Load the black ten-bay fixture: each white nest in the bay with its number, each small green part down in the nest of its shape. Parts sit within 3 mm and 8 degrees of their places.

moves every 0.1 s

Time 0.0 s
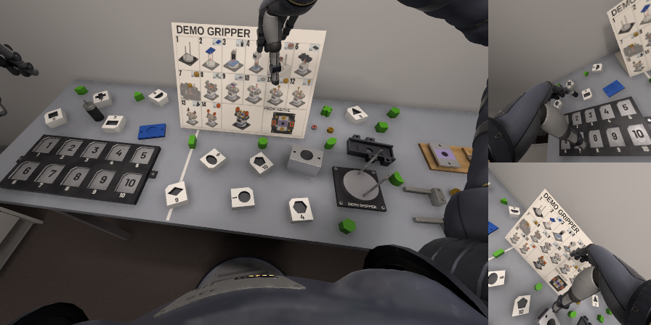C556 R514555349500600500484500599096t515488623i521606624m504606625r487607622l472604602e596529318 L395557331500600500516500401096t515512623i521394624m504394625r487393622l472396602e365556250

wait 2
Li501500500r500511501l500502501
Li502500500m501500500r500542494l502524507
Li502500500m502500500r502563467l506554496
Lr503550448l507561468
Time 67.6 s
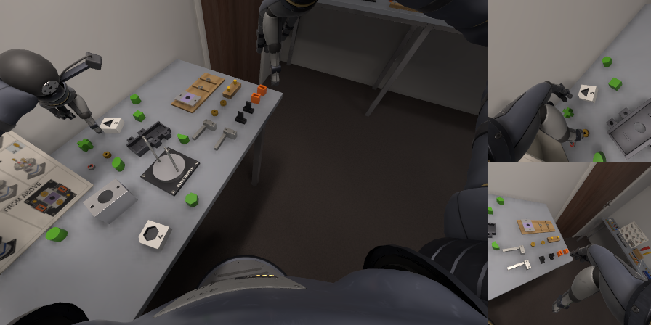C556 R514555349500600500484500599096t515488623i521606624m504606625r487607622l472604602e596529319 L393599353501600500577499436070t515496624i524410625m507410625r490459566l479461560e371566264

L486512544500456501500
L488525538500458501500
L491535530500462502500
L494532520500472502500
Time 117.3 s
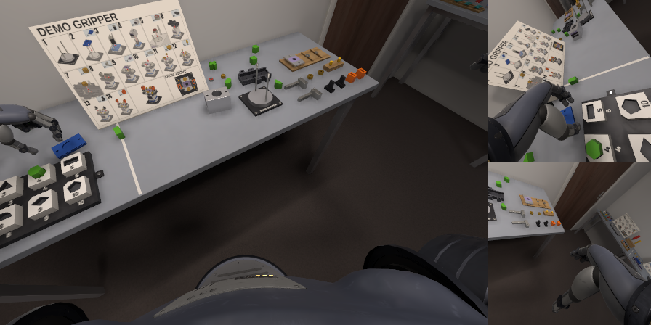C556 R604550325500600500536500593096t515488623i521606624m504606625r487607622l472604602e639551255 L372600335500600500437500422043t515482624i523424625m506424626r490459563l478460557e363555240

L542505545500511499500r500500502l500500502e511511551
L541510544500511500500l500500501
L539520541500511500500r500501501l500500501
L534528536500510500500r500501501
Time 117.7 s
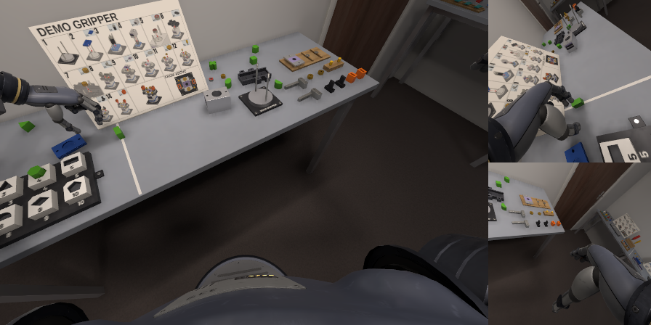C556 R604550325500600500536500593096t515488623i521606624m504606625r487607622l472604602e639551255 L390605354500600499425500434043t515482624i523424625m506424626r490459565l478460559e369560262

L524525525501507500500
L514517515501504500500
L506508506
hold
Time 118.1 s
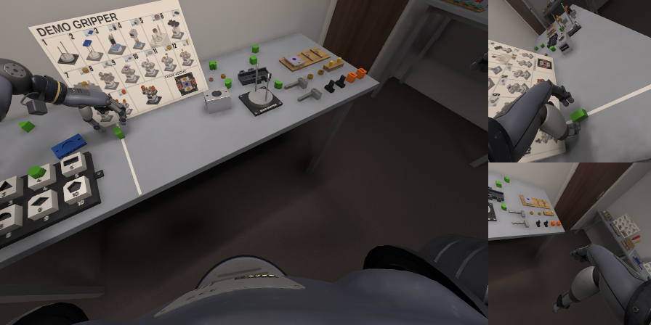C556 R604550325500600500536500593096t515488623i521606624m504606625r487607622l472604602e639551255 L397613362500600500421500439043t515482624i523424625m506424626r490460566l478460559e375565271

L500500500
hold
L500501500t500496500i500504500m500505499
L500508500t500495500m500506499
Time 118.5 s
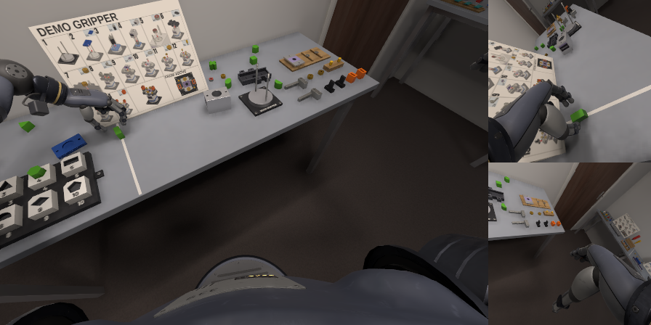C556 R604550325500600500536500593096t515488623i521606624m504606625r487607622l472604602e639551255 L397613362500600500421500439039t515480624i523426625m506427625r490460566l478460559e375565271

L500515500i500505500
L500517500500501500500t500501500i501500500m500499500
L499514500t500495500i500502500m500502500r500500499
L500508500t500498500i500502500m500501500r500500501
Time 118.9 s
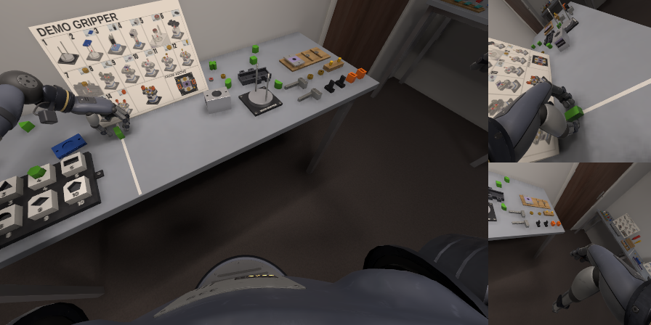C556 R604550325500600500536500593096t515488623i521606624m504606625r487607622l472604602e639551255 L397620362500600500420500440032t515477624i524429625m506430625r490460566l478460559e376567272

Lt501495499m500503499r500500499
Lt501488497i499507498m500506498r500500497l501500498
L500500500t500498500i500501500m500501500r500500499l501500500
Li500501500m500500501r500500501
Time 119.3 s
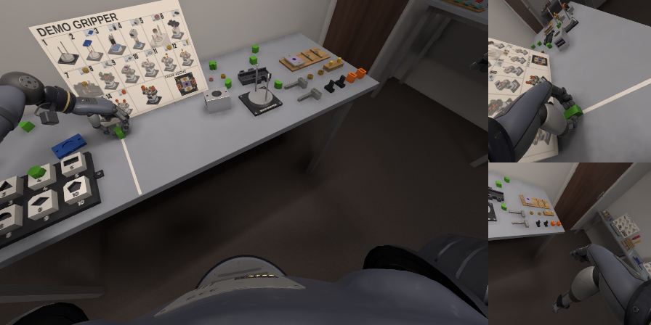C556 R604550325500600500536500593096t515488623i521606624m504606625r487607622l472604602e639551255 L397620362500600500420500440022t516470623i523433625m506433624r490460564l479460558e376568272

Lt499496502i501508501m500507502
L500501500t500499500i501500500m500501500
Lt501489497i499504499m500505498r500500498l500500498
Lt500501500i499500500m500505500r500500501l500501500
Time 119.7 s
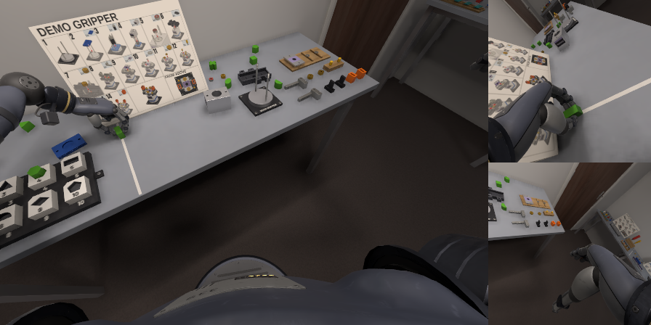C556 R604550325500600500536500593096t515488623i521606624m504606625r487607622l472604602e639551255 L397620362500600500420500440015t515467623i523436625m506436624r490460565l479460558e376568272

L500499500t500494499i499505500m500505500r500499500
L500497499500499500500t501486496i499509498m499507498r500499498l500500498
L498490496500494500500t502478492i499510497m499508496r500500497l501500497
L494481493500488500500r500500497
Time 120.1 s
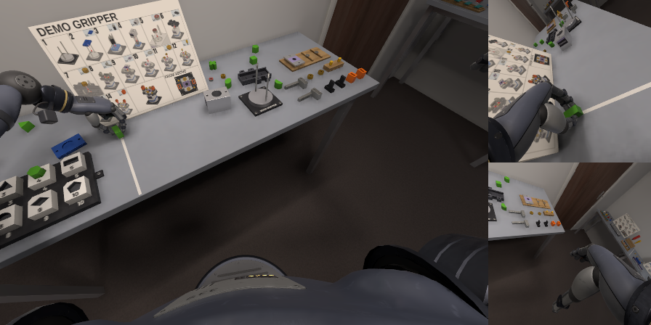C556 R604550325500600500536500593096t515488623i521606624m504606625r487607622l472604602e639551255 L397618361500600500424500435013t515466624i523438625m506439625r490460563l479461556e375567270

L489472486500478501500t502480493i499510497m500509496r500500497l501499498e482482470
L485468478500468500500l501499498e478477459
L480476470500461500500r500500497l500500498
L477489465500458500500l500500498
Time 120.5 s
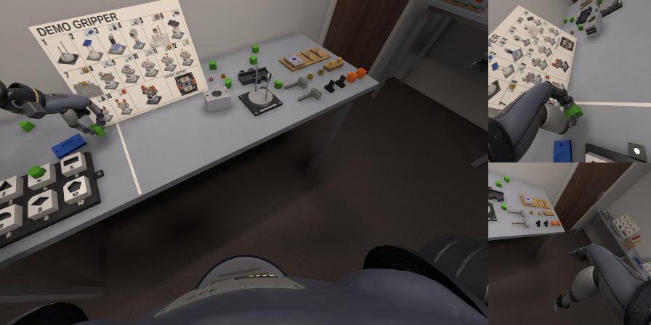C556 R604550325500600500536500593096t515488623i521606624m504606625r487607622l472604602e639551255 L390607353499600500456499410013t515466624i524438625m507439625r490459560l479460554e366559254

L475497463500457499500r500499497l500500498
L475500463500456499500
L477500467500457500500r500499498l500499499
L481500472500460500500
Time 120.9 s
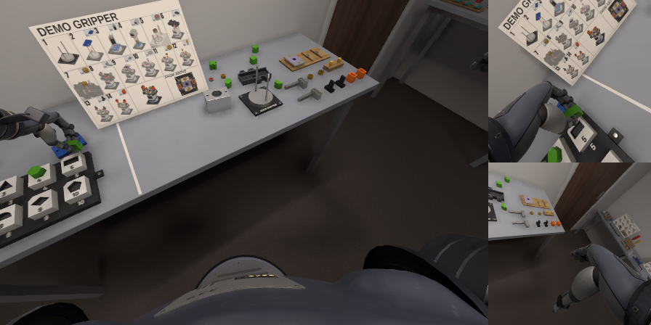C556 R604550325500600500536500593096t515488623i521606624m504606625r487607622l472604602e639551255 L380607337500600500518500402013t515466624i524438625m507439625r490459558l479460552e363554236

L486501479500467500500r499499498l500499499
L490503486499476500500
L495508493499487500500
L498512498
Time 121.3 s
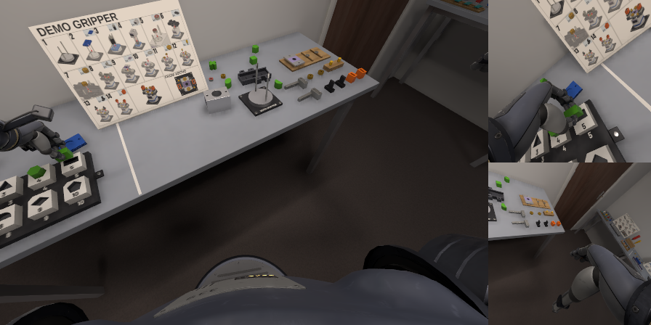C556 R604550325500600500536500593096t515488623i521606624m504606625r487607622l472604602e639551255 L376609330500600500552500415013t515466624i524438625m507439625r490458556l478459551e363554232

L500509500
hold
hold
hold
L500503499502501499500
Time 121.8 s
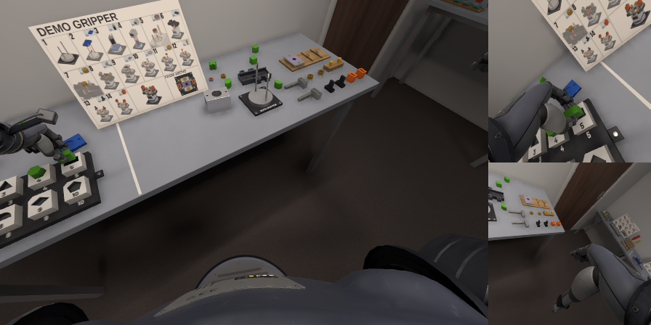C556 R604550325500600500536500593096t515488623i521606624m504606625r487607622l472604602e639551255 L376610331500600500552500415013t515466624i524438625m507439625r490458556l478459551e363554232

L500505498505501499500
L500505498
L500505500501500500500
L500506501
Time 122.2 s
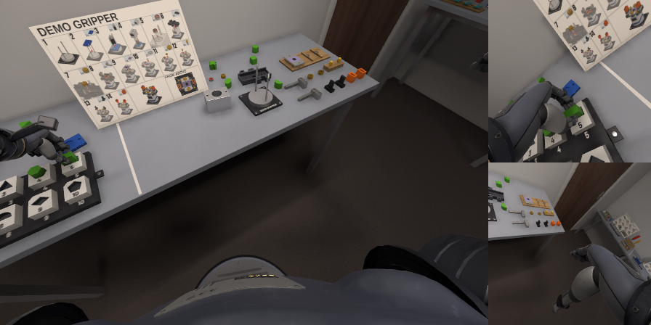C556 R604550325500600500536500593096t515488623i521606624m504606625r487607622l472604602e639551255 L376613330501600504551503414013t515466624i524438625m507439625r490458556l478459551e363554231

L500506501
L500505500
L500504499
L500503499
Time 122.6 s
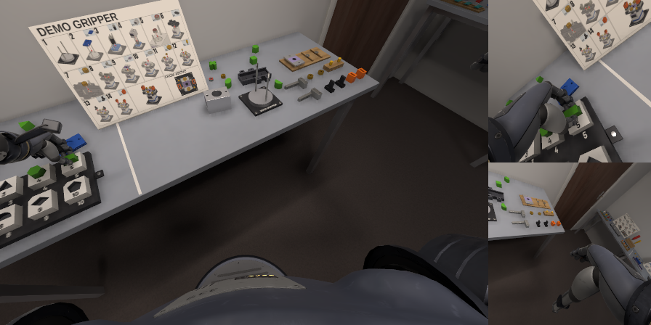C556 R604550325500600500536500593096t515488623i521606624m504606625r487607622l472604602e639551255 L376615330501600504551503414013t515466624i524439625m507439625r490458556l478459551e363554231

L500501500
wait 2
L500500500t501490497i499505498m499505498
Lt500499500i500500501m500501500
L500499500t500501500i500498500m500499500
L500498500t500502500i500497500m500497500
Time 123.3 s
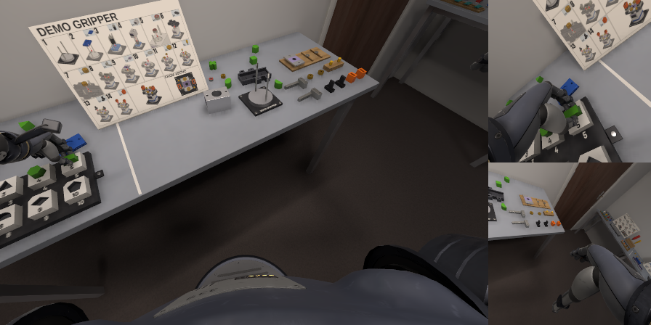C556 R604550325500600500536500593096t515488623i521606624m504606625r487607622l472604602e639551255 L376615330501600504551503414016t515468624i524437626m507437625r490458556l478459551e363554231

L500497500499500500500t500503499i500496499m500496499
L500495500t500508500i500493500m500492500r500501502l500501502
L500489501499500500500t500508500i500493500m500493500r501503503l501502503
L499482501499498500500r500501506l500501505
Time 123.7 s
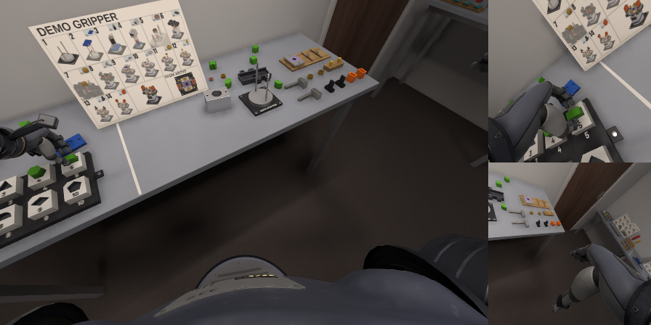C556 R604550325500600500536500593096t515488623i521606624m504606625r487607622l472604602e639551255 L376611330501600503552502414031t515476624i524429625m506429625r490460559l478461553e363554231

L493471503498492500500t500503500r500501504
L487465505498485500500r500500503l500500502
L481472509499477500500r500500502l501500502
L477485510499472500500r500500502e502501527
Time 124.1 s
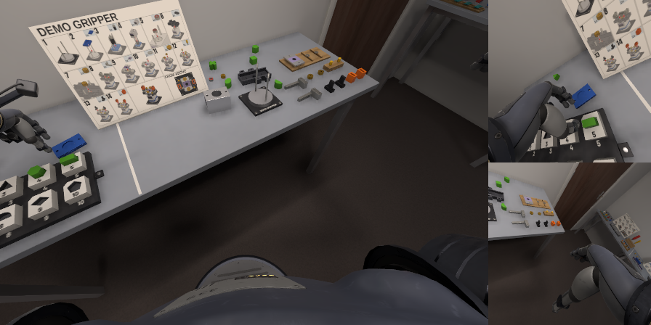C556 R604550325500600500536500593096t515488623i521606624m504606625r487607622l472604602e639551255 L369599333501600501572500431034t515477624i524428625m506428625r490460563l478461557e363554236

L480495509499476501500r500500502e502499523
L487499506499484501500r500500502l500500502e502501516
L494500502r500500502
L498500500500498500500
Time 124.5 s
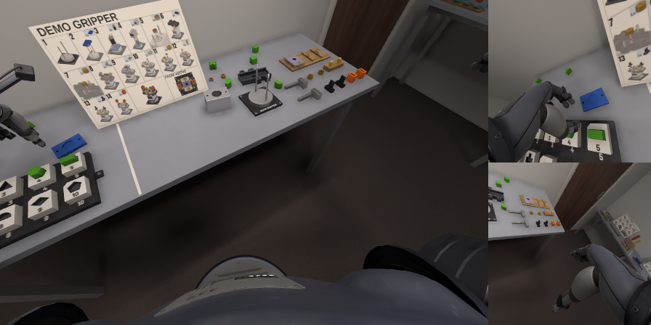C556 R604550325500600500536500593096t515488623i521606624m504606625r487607622l472604602e639551255 L364599335500600500584500446034t515477624i524428625m506428625r490460566l478461559e364554243

L500500500
hold
hold
B500500494
B500500485
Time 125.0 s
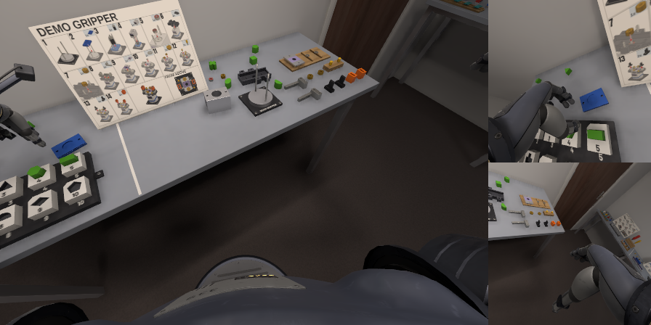C556 R604550325500600500536500593096t515488623i521606624m504606625r487607622l472604602e639551255 L364599335500600500584500447034t515477624i524428625m506428625r490460566l478461559e364554243

B500500473
R502500499 L501499501 B500500462
B500500452
L501500501 B500500444
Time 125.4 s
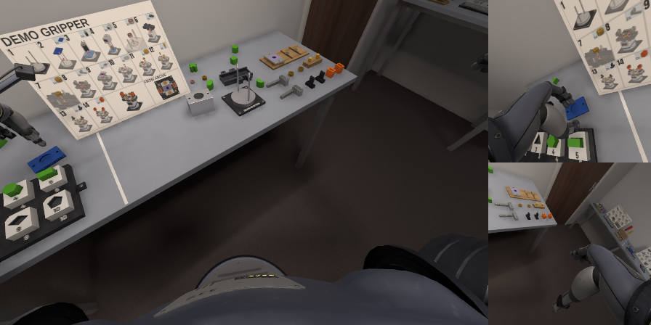C556 R604550324500600500536500593096t515488623i521606624m504606625r487607622l472604602e639551255 L365599335500600500584500446034t515477624i524428625m506428625r490460566l478461559e364555243

R500500499500501500500 L501500500 B500500437
R500500499 L501500500 B500500430
B500500425
R501500500 L501499501 B500500422
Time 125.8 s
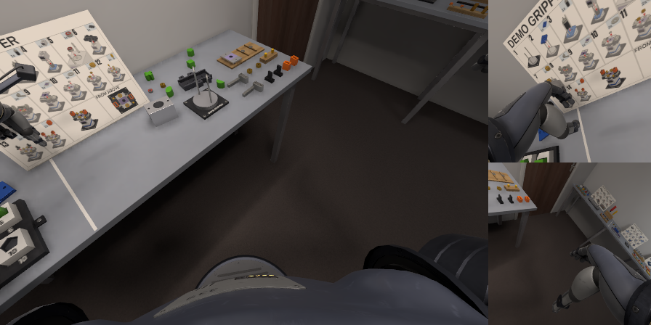C556 R604550324500600500536500593096t515488623i521606624m504606625r487607622l472604602e640551251 L365599335500600500584500446034t515477624i524428625m506428625r490460566l478461559e365555247

B500500420
L500500500 B500500420
B500500421
B500500424
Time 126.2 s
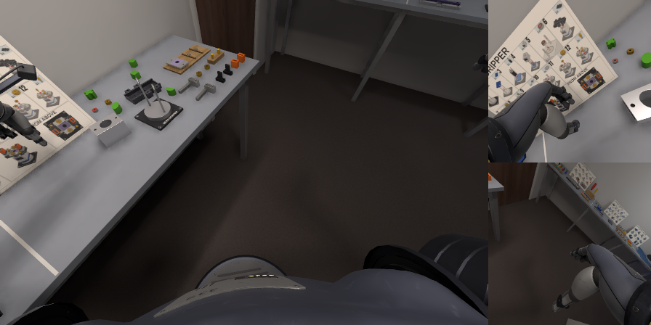C556 R604550324500600500536500593096t515488623i521606624m504606625r487607622l472604602e639551255 L365599336500600500584500446034t515477624i524428625m506428625r490460566l478461559e364555244

B500500428
B500500435
B500500442
L499500499 B500500450
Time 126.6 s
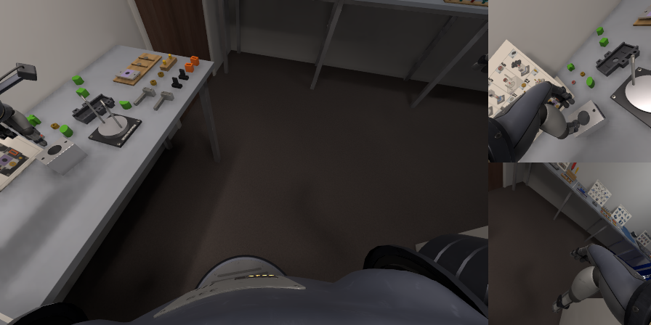C556 R604550324500600500536500593096t515488623i521606624m504606625r487607622l472604602e639551255 L365599336500600500584500446034t515477624i524428625m506428625r490460566l478461559e364555244

R499500500 B500500459
L499500499 B500500470
L499500499 B500500481
R499500501 B500500492
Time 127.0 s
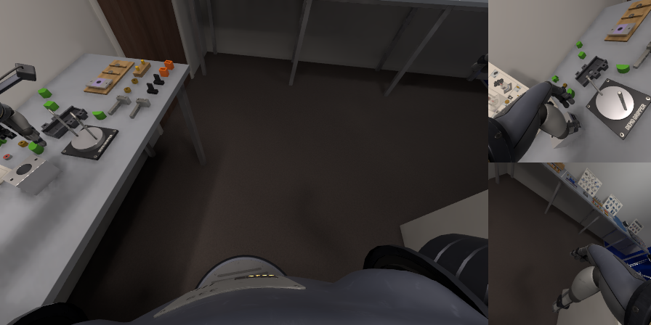C556 R604550324500600500536500593096t515488623i521606624m504606625r487607622l472604602e639551255 L364599335500600500584500446034t515477624i524428625m506428625r490460566l478461559e364555243

R498499501500499500500 L499500499
hold
R500500500
hold
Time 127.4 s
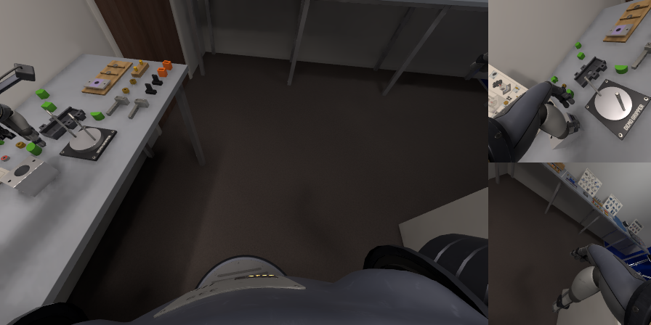C556 R604550325500600500536500593096t515488623i521606624m504606625r487607622l472604602e639551255 L364599335500600500584500446034t515477624i524428625m506428625r490460566l478461559e364555243

hold
hold
L495500501500494500500
L490500503500487500500
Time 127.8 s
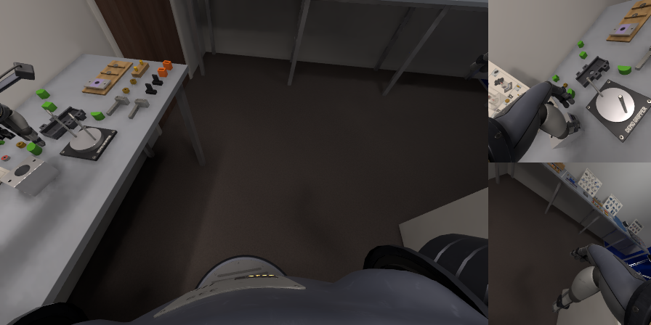C556 R604550325500600500536500593096t515488623i521606624m504606625r487607622l472604602e639551255 L363599335500600500588500452034t515477624i524428625m506428625r490460566l478461559e364555244

L481500507500476500500
L472501511500466500500
L463503514500460500500
L458508516500457501500
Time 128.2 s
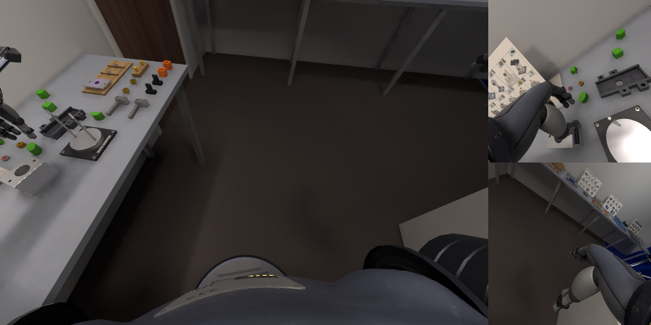C556 R604550325500600500536500593096t515488623i521606624m504606625r487607622l472604602e639551255 L350600340501600500600499500034t515477624i524428625m506428625r490460566l478461559e367557257

L462519514499459501500
L469529511499464501500e524507546
L477530508500472501500
L484523505501480501500
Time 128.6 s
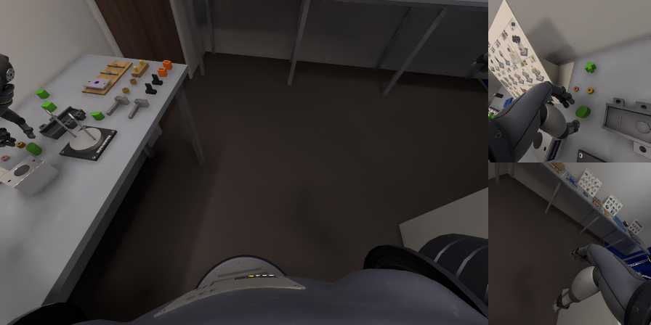C556 R604550325500600500536500593096t515488623i521606624m504606625r487607622l472604602e639551255 L339609344501600500590499544034t515477624i524428625m506428625r490460566l478461559e377560276

L492514502500489501500
L497505501
L499501500
hold
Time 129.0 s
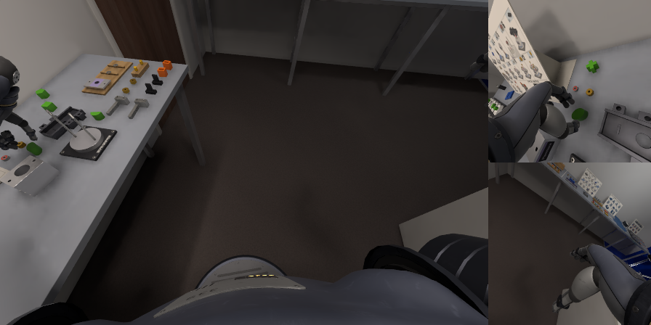C556 R604550325500600500536500593096t515488623i521606624m504606625r487607622l472604602e639551255 L336613345500600500585500552034t515477624i524428625m506428625r490460566l478461559e380561280

hold
hold
L500508501
L500516501
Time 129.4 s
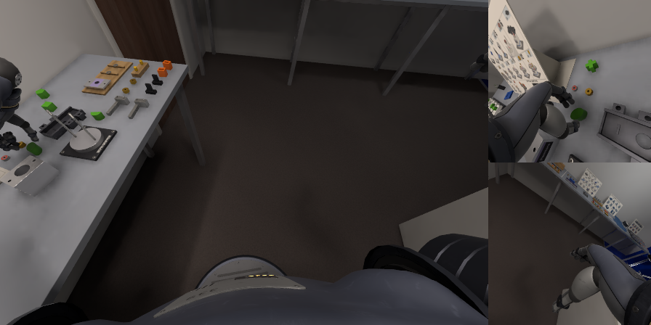C556 R604550325500600500536500593096t515488623i521606624m504606625r487607622l472604602e639551255 L336615345500600500585500552034t515477624i524428625m506428625r490460566l478461559e380562280

L500518501
L499514500
L500508500
hold
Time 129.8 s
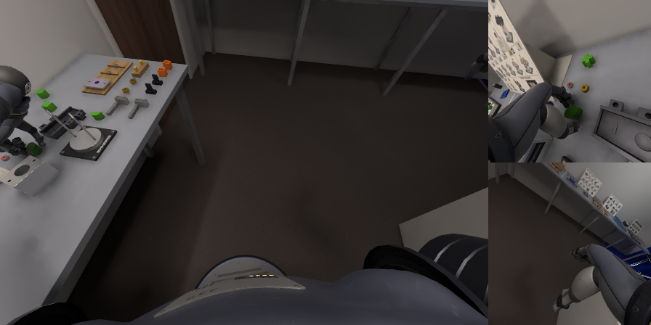C556 R604550325500600500536500593096t515488623i521606624m504606625r487607622l472604602e639551255 L336620345500600500585500552034t515477624i524428625m506428625r490460566l478461559e381565281

hold
hold
Lt500493500i500509500m500508500
L500501500t500489500i500512500m500512500
Li500512500m500512500
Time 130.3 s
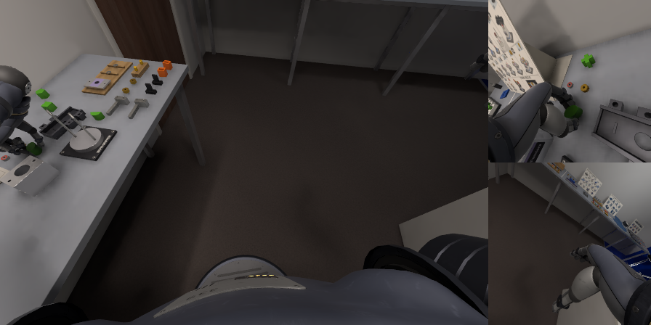C556 R604550325500600500536500593096t515488623i521606624m504606625r487607622l472604602e639551255 L336620345500600500585500552027t515474624i524433626m506433625r490460566l478461559e381565281

L500500500t500495501i500506500m500505500
L500499500t501494498i499503498m500502498
L500498499500501500500t502485495i498506497m499505496r500500497l501500497
L502491494500505500500t503478492i498509496m499509495
